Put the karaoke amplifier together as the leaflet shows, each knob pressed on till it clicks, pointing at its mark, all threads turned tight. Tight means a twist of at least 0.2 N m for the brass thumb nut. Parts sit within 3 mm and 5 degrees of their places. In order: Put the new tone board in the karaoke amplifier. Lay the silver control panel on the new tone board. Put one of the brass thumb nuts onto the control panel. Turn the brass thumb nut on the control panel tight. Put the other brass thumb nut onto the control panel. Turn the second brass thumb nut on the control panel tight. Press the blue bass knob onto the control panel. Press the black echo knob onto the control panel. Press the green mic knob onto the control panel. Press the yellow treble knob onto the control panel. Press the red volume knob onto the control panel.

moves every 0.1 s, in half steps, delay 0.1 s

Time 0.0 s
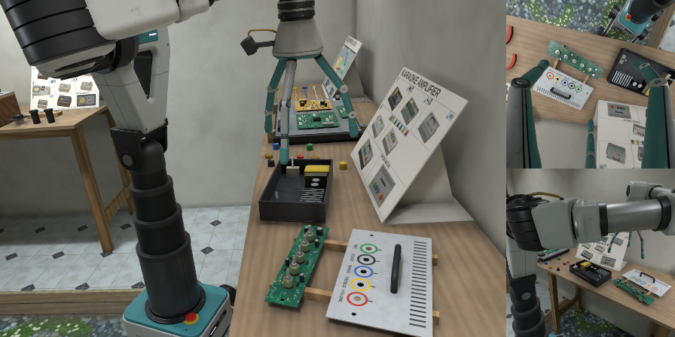C523 R518559423500600500539500592175t500404700i583548700m417548700e447499371

R499498504
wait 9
B497501506
B489502520
B478504538
B469505554
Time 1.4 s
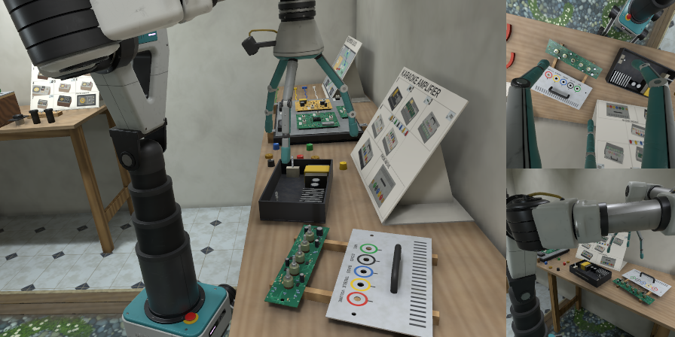C523 R518559426500600501537499593175t500404700i583548700m417548700e448499373

B465506563
B464505565
B467504558
B474503545
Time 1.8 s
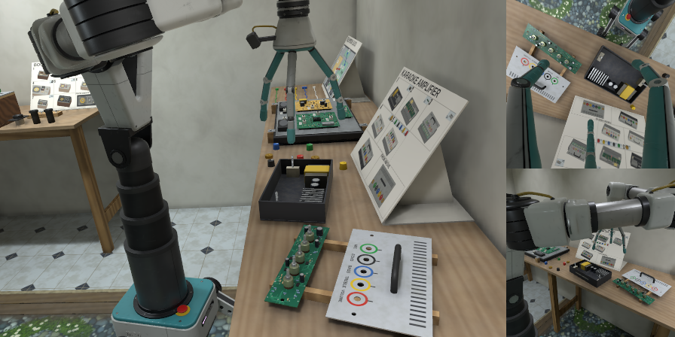C523 R519559451500600500521500598175t500404700i583548700m417548700e459499387

R498498495 B485502527
hold
hold
hold
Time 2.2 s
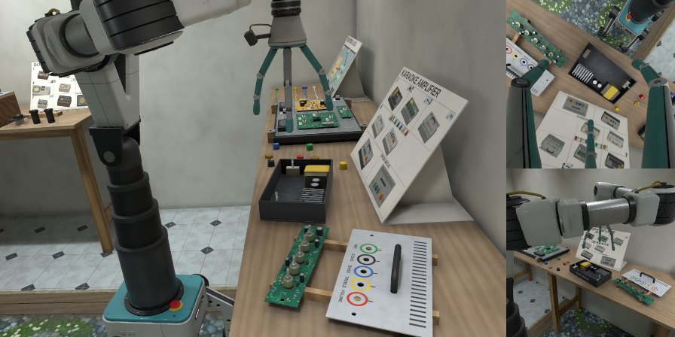C523 R517559464500600500513500599175t500404700i583548700m417548700e462499394

hold
hold
hold
hold
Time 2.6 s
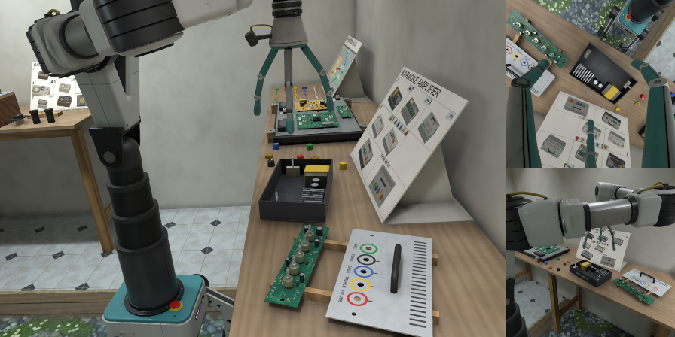C523 R517559463500600500513500599175t500404700i583548700m417548700e463499394

hold
hold
R497508486t500505500i495497500m505497500
R494520464500498500500t500511500i491495500m509495500
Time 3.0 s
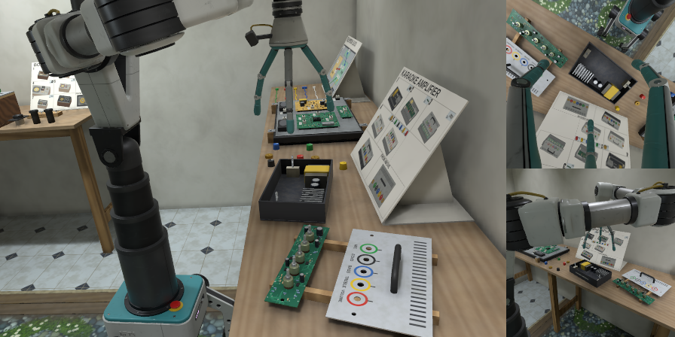C523 R517559463500600500513500599175t500404700i583548700m417548700e463499394

R493538433500494500500t500512500i490494500m510494500
R490550408500490500500t500511500i491495500m509495500
R489562389500486500500t500511500i490495500m510495500
R487570375498484499500t500511500i491495500m509495500
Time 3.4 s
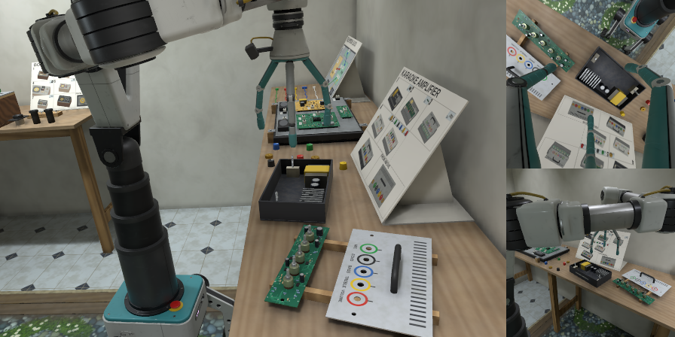C523 R516565452500600501509500600148t500420700i570540700m430540700e457502389

R489574372498482499500t500511500i491494500m509494500
R488576369498480499500t500511500i491494500m509494500
R487574371500478500500t500511500i490494500m510494500
R487574371498480499500t500511500i490495500m510495500e422522464
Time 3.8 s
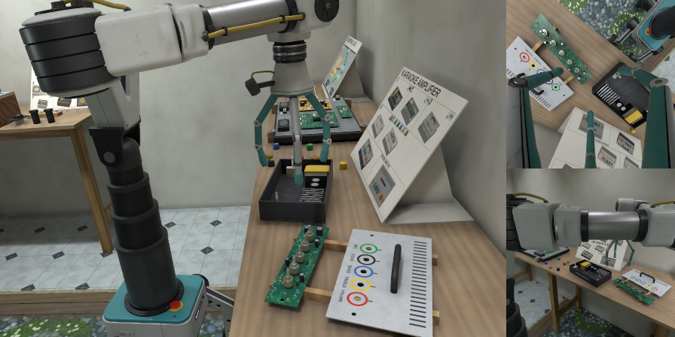C523 R515578431500600500499500600119t500435700i558533700m442533700e444509380

R488576378498482499500t500511500i490495500m510495500e433520473
R490576389498484499500t500511500i490494500m510494500e444518479
R492570420t500511500i490494500m510494500
R492560452498492499500t500512500i490494500m510494500
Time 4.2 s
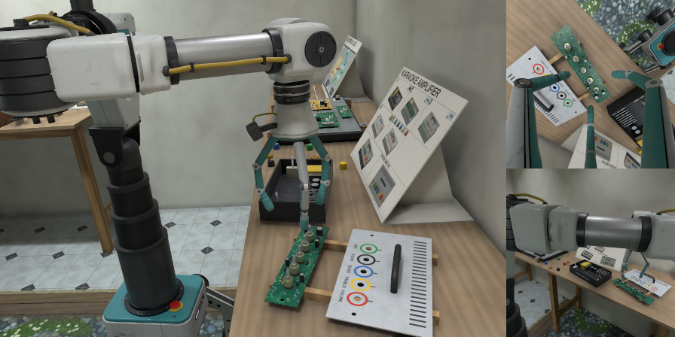C523 R513591410500600500488500599090t500450700i545526700m455526700e432512375

R497544480t500512500i490494500m510494500
R498528493t500512500i489494500m511494500
R498514499t500512500i489494500m511494500
R497506503t500513500i489494500m511494500
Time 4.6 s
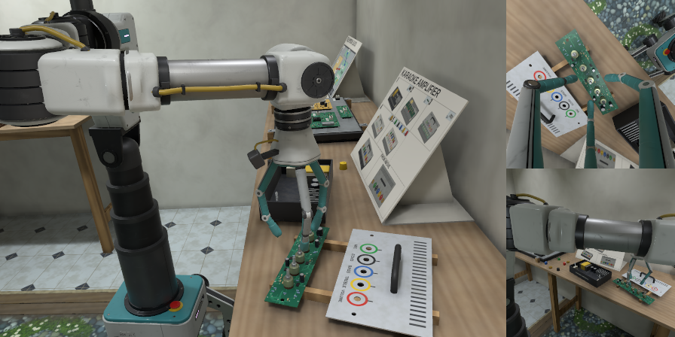C523 R513599406500600500486500599059t500465700i532518700m468518700e430515375

Rt500513500i489494500m511494500
R499498504t500506500i495497500m505497500
Rt500504500i495497500m505497500
Rt500504499i496497499m504497499
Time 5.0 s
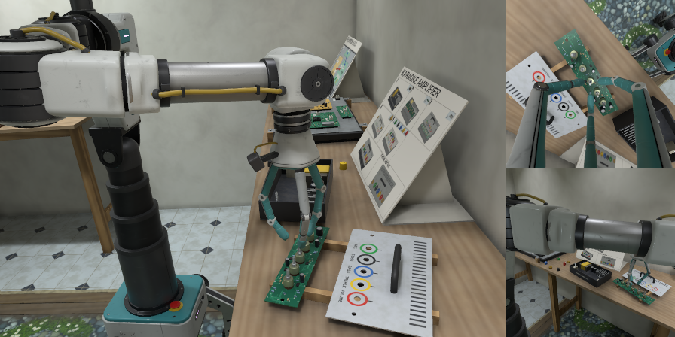C523 R512599406500600500486500599033t500479700i521512700m479512700e430515375

Rt500510497i489494496m511494496
Rt500501499i498499499m502499499
Rt500496501i502501501m498501501
hold
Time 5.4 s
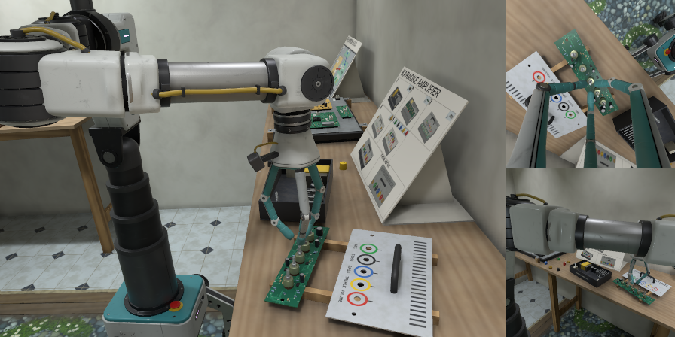C523 R513599406500600500486500599020t500484698i514508698m486508698e430515375

hold
hold
hold
R499496504
R498494506
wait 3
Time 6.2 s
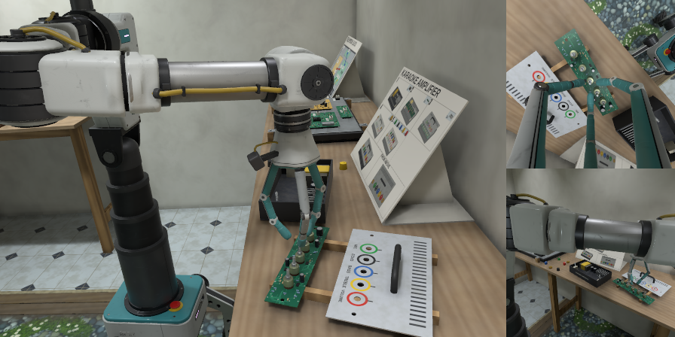C523 R513599406500600500486500599027t500480699i517510699m483510699e430515375

R497512501
R497528501
R497544501
R497548501
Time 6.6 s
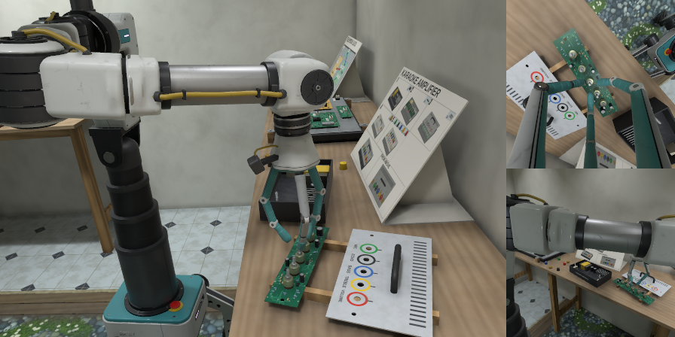C523 R513602406500600500486500599027t500480699i517510699m483510699e430515375

R497544501
R497532501501500498500
R497520503
hold
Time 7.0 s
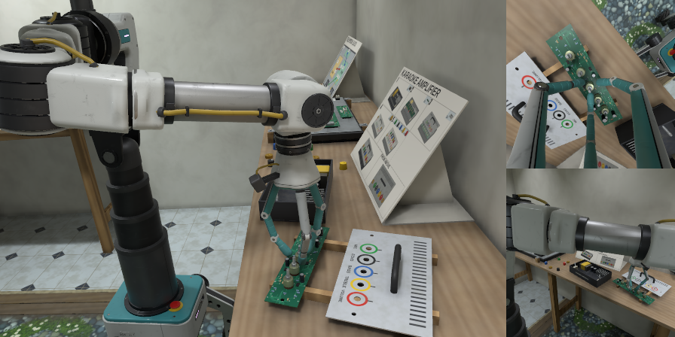C523 R512609406500600500486500599027t500480699i517510699m483510699e431518375

hold
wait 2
Rt500505500i496498500m504498500
hold
Rt500505500i496498500m504498500
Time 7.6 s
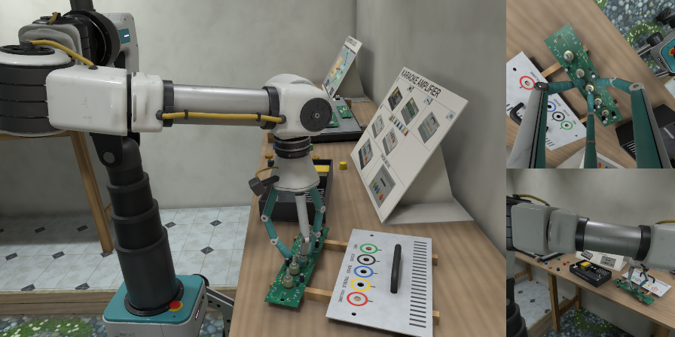C523 R512610406500600500486500599025t500481700i517509699m483510699e430518375

Rt500501500i499500500m501500500
Rt500508497i490494496m510494496
Rt500517493i480488491m521488491
Rt500520492i477486489m524486489
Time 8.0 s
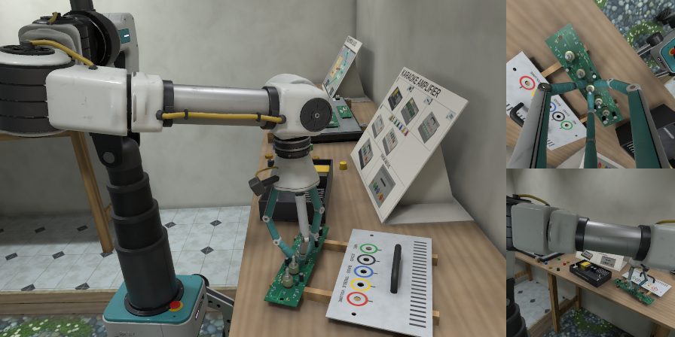C523 R512610406500600500486500599013t500487699i511506698m489507699e430518375

R499496502t500515495i481489493m520488492
R499486502t500516494i480488491m521486490
R499470502t500517494i479488491m522486490
R498446506
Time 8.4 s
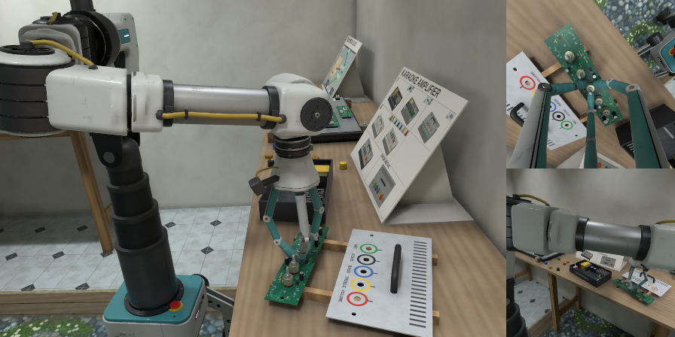C523 R512609406500600500486500599012t500488698i510506698m489507698e430518375

R497422514500498500500i478488490
R498408533500496500500t500518494i477487490m524485489
R497406559t500520492i475486487m526484487
R498424585499496502500t500521492i473485487m527483486e529476509
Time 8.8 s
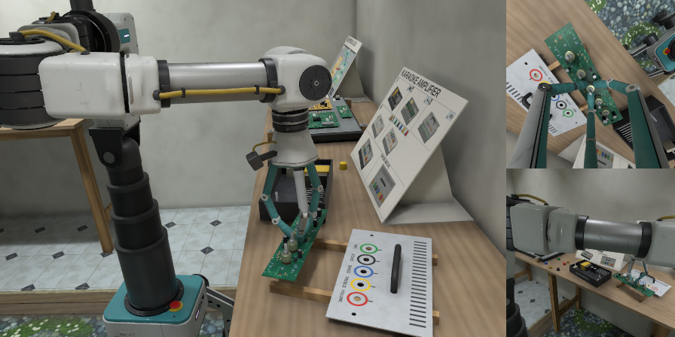C523 R512597409501600500485500599011t500488698i510506698m489507698e430516375

R498448606499494502500t500520492i474485487m527483487
R498470619499494502500
R496486625500492500500
R495494626
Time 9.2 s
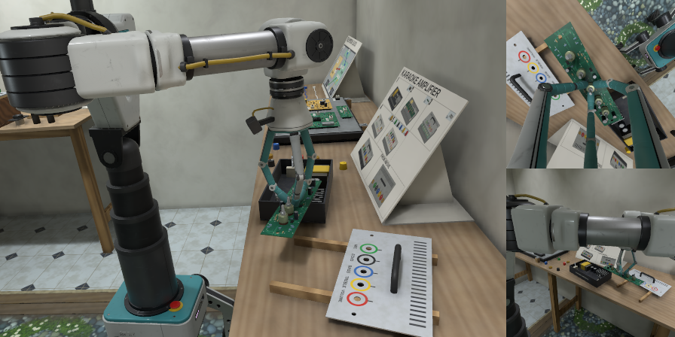C523 R512589425500600500482500598011t500488698i510506698m489507698e436512377

R495498626500492500500
R497500627502494501500
R497498627502492501500e573500545
R495498626502494501500e570498546
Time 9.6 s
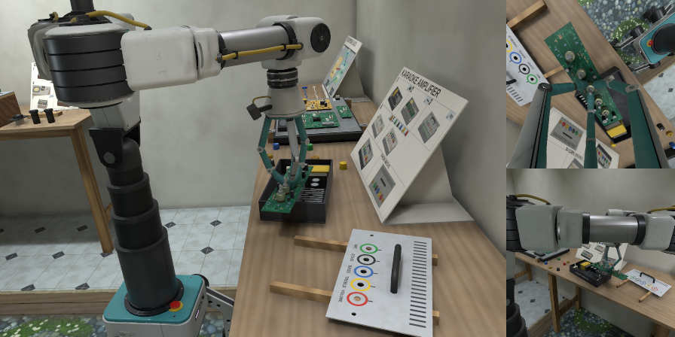C523 R512589446500600500478500597011t500488698i510506698m489507698e448513383

R495498626500494500500
R496500625500494500500
R497500621
R498504608503496499500
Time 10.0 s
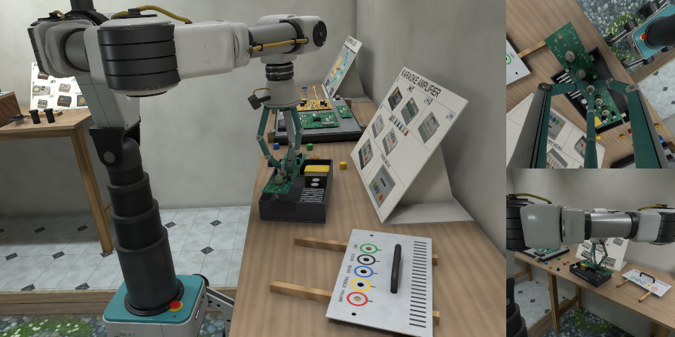C523 R511589466500600500474500597011t500488698i510506698m489507698e461512392

R495514586
R496522556
R497524531500498500500
R498516512
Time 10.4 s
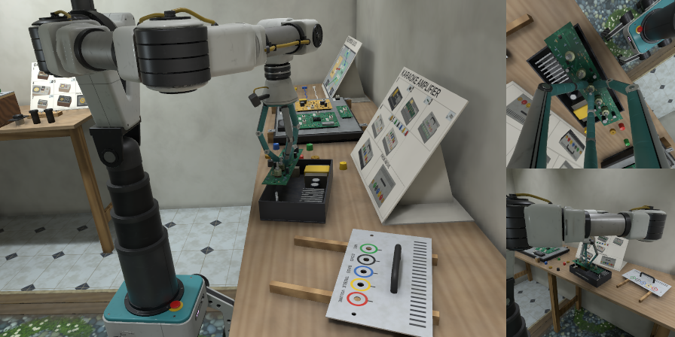C523 R511592480500600500473500596011t500488698i510506698m489507698e470514401

R498508506
Rt500520493i474486487m527483486
hold
hold
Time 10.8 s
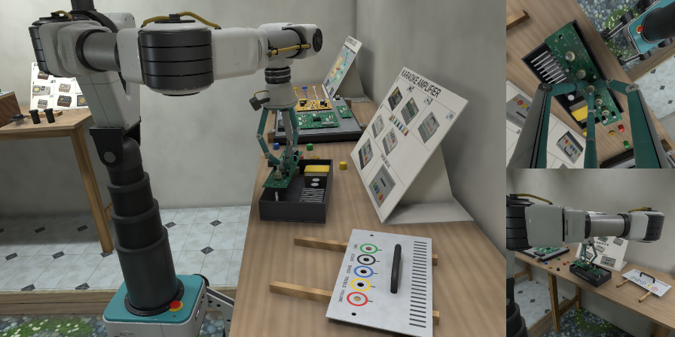C523 R511594481500600500472500596011t500488698i510506698m489507698e471515402

hold
hold
Rt500519493i475487488m526483487
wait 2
R498504499503498499500
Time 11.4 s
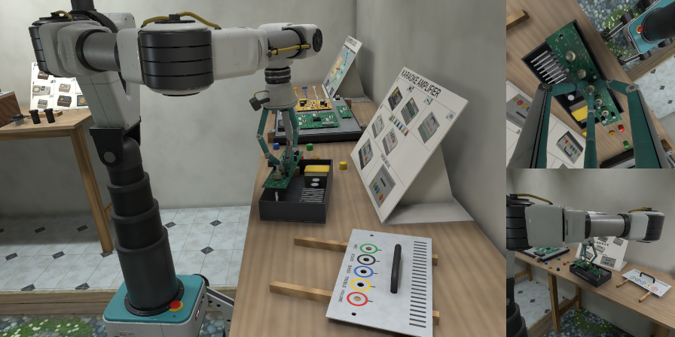C523 R511594481500600500472500596011t500488698i510506698m489507698e471516402

R497510497505496498500
R497512497
R496512499
R497512501
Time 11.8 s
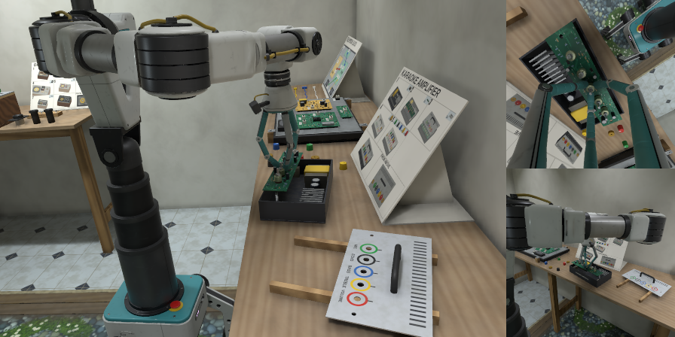C523 R511595480501600502471498596011t500488698i509507698m489507698e470517400

R499516504t500518493m526484487
R499522502
R499526502
R497530501i475486488m527484487e498508499
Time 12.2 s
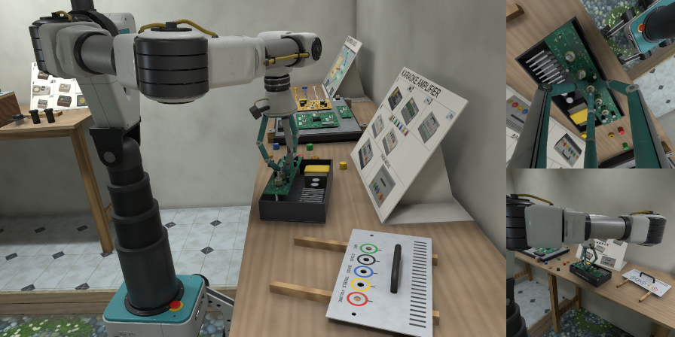C523 R511598480501600503470498596011t500488698i509507698m489507698e469518400

R497528501
R497524503t500519493i474485487m528483486
R497520501
R497514501
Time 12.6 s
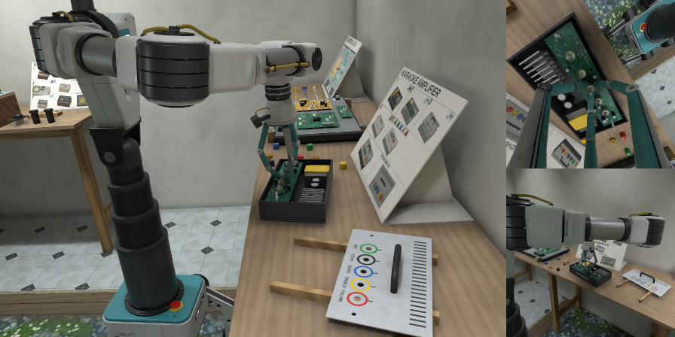C523 R511603480501600503470498596011t500488698i509506698m489507698e470519400

R499508502
hold
Rt500518494i475486488m527484487
R497500503
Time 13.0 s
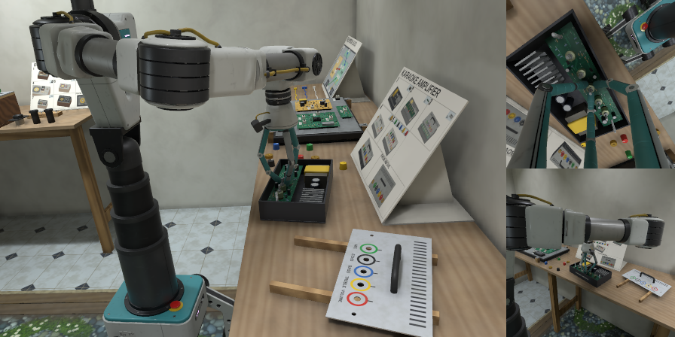C523 R511605480501600503471498596011t500488698i510506698m489507698e470520400

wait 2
R497502501t500509497i487493495m514492494
Rt500501500i500500501m501500500
Rt500499500i501500500m499501500
Rt500499500i501501500m499501500
Rt500498500i502501500m499501500
Rt500497500i502501500m499501500
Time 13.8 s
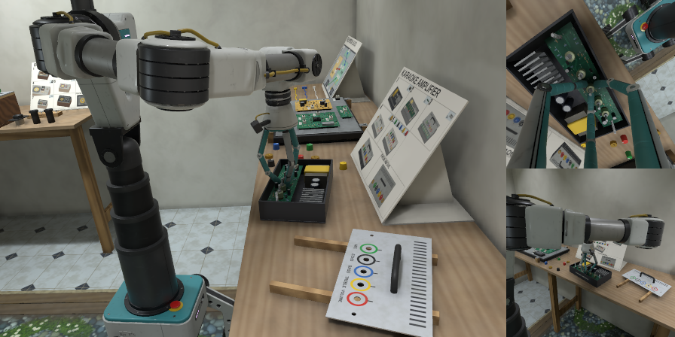C523 R511606480501600503470498596016t500486699i511507698m487508699e469521400

Rt500494500i505503500m496502500
Ri505503500m496502500
Rt500496501i504502501
Ri505502502
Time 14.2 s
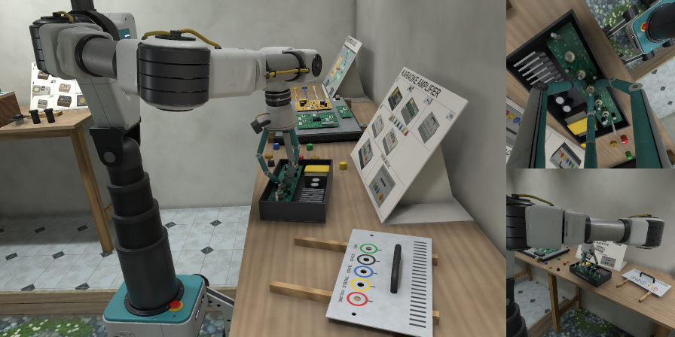C523 R511606480501600503470498596025t500480699i515509698m483510699e469521400

R499486504i505502502
R497466503i506503501
R501436496500496500500i506503501m499500501
R506406485500492500500i502501500
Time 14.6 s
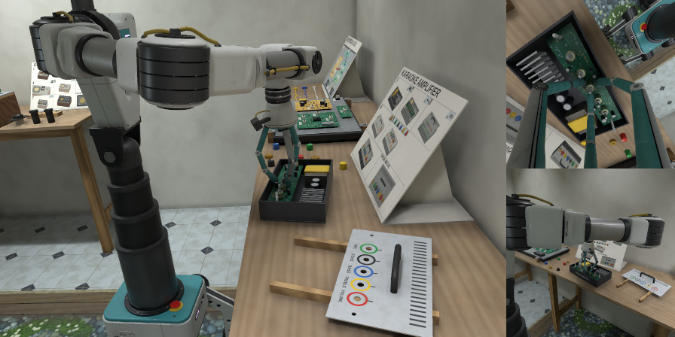C523 R511603480501600503470498595030t500479700i520511700m482511699e469520400

R520404454498486499500i498499500
R537426418498478499500
R553460383498470499500
R560484364499464502500
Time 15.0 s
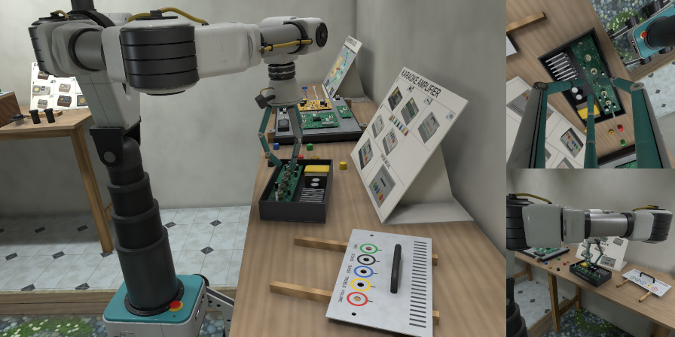C523 R515590472501600502462498592030t500479700i519511700m481511700e466514397

R562498359497460501500
R563502357498456499500e459498467
R563504357496454499500e467496475
R565502358496452499500
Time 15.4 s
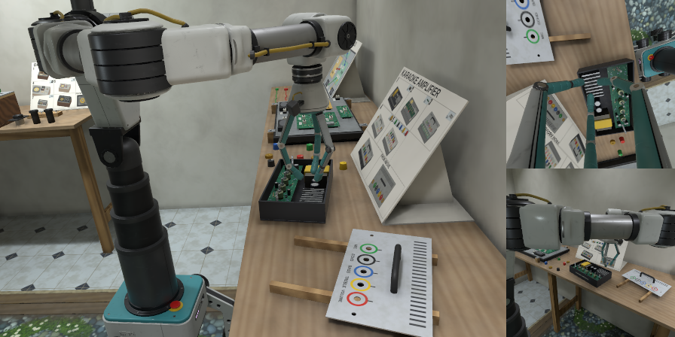C523 R525589448500600502442498581030t500479700i519511700m481511700e458513390

R564502360496452499500
R565502358498452499500
R563504357498454499500
R563502357497456497500
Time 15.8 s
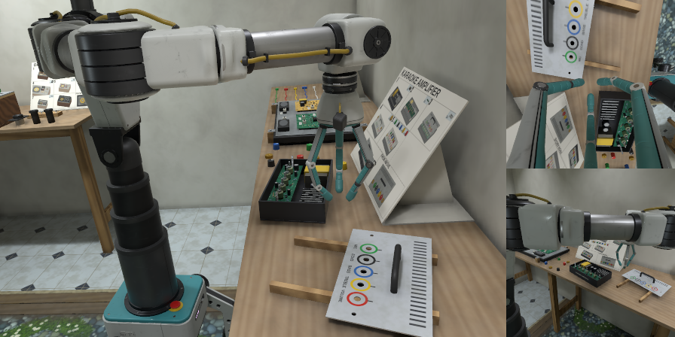C523 R536590424499600502422498563030t500479700i519511700m481511700e455513387

R561504361497460497500
R559506366497466497500
R549516388496472499500
R534530421496480499500
